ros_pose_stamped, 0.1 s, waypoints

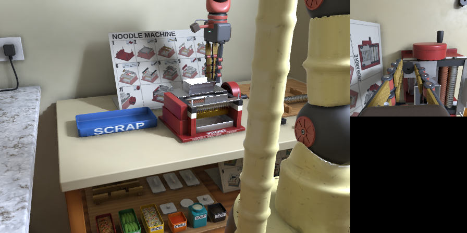R 614 -46 139, -1 0 -100, -100 -9 1, 26. Camera -359 430 432, 87 -30 -38, -32 -95 0
pose: {position: {x: 0.6140, y: -0.0456, z: 0.1394}, orientation: {x: 0.739, y: -0.673, z: -0.004, w: 0.000}}
gripper: {position: 0.0258}

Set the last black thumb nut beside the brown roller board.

pose: {position: {x: 0.6145, y: -0.0458, z: 0.1409}, orientation: {x: 0.888, y: -0.459, z: -0.004, w: 0.002}}
gripper: {position: 0.0212}
